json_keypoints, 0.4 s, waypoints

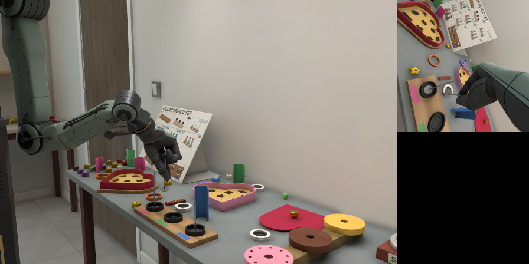R 286 -362 936, 8 -33 -94, 97 22 1, 0, tips 19 46 149, 23 61 150, 8 53 85, -13 49 76. Base. Camera -575 -1049 1262, 82 55 -17, 55 -83 -1
{"arm": {"points": [275.9, -322.4, 1048.7, 275.8, -364.0, 935.7, 295.3, -359.5, 935.8], "thumb": [19.3, 45.7, 149.1], "index": [22.6, 60.5, 149.8], "middle": [8.2, 52.7, 85.1], "ring": [-13.4, 48.6, 75.6]}, "base": [0.0, 0.0, 0.000]}

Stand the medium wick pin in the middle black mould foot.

{"arm": {"points": [240.1, -370.5, 1016.8, 238.8, -412.5, 904.0, 258.3, -408.1, 903.9], "thumb": [19.7, 50.9, 148.2], "index": [22.7, 58.1, 149.0], "middle": [8.2, 52.5, 85.6], "ring": [-13.4, 48.7, 75.5]}}
